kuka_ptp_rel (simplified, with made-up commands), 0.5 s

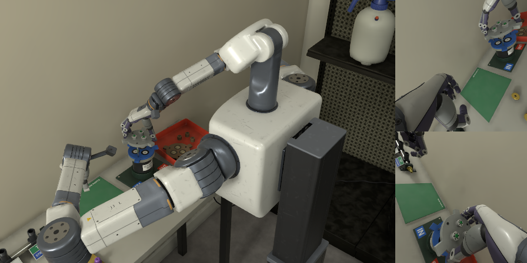R joints 87 32 -103 104 52 -51 57, 565 -31 178, 2 1 -100, 86 51 2, 91, tips 15 -7 124, 21 99 125, 4 99 125, -12 93 122, -28 95 107. L joints 57 68 -67 116 60 -54 27, 522 259 183, 0 0 -100, -91 41 0, 18, tips 17 -24 106, 18 -70 108, 6 -44 74, -10 -40 66, -21 -39 60. Torso joints 765. Base. Camera -473 859 1227, 52 -60 -61, -76 -65 -1

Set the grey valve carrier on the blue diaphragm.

R: PTP_REL {A1 -0.55, A2 -0.07, A3 -0.12, A4 -0.21, A5 -0.65, A6 0.26, A7 0.19}
R: GRIP(76.5)
L: GRIP(18.0)
